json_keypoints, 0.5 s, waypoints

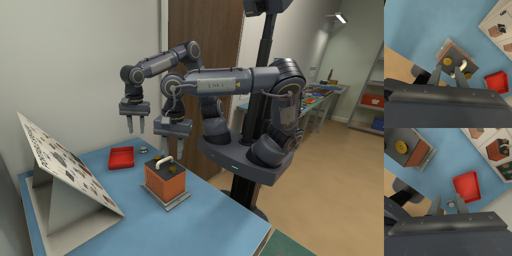R 520 -237 179, 0 0 -100, 73 -69 0, 35. L 529 8 184, 0 0 -100, 53 -85 0, 34. Base. Camera 859 395 499, -67 -63 -40, -70 71 6
{"right": {"points": [520.6, -236.5, 299.5, 500.3, -218.0, 179.5, 540.0, -255.4, 179.4]}, "left": {"points": [529.5, 7.8, 303.9, 543.7, -14.5, 183.8, 514.9, 31.0, 184.0]}, "base": [0.0, 0.0, 0.000]}

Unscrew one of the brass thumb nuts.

{"right": {"points": [521.0, -236.4, 298.7, 505.8, -213.5, 178.7, 535.2, -259.4, 178.6]}, "left": {"points": [529.6, 7.7, 303.4, 516.4, -15.2, 183.3, 542.9, 31.7, 183.5]}, "base": [-0.2, 0.1, 0.000]}
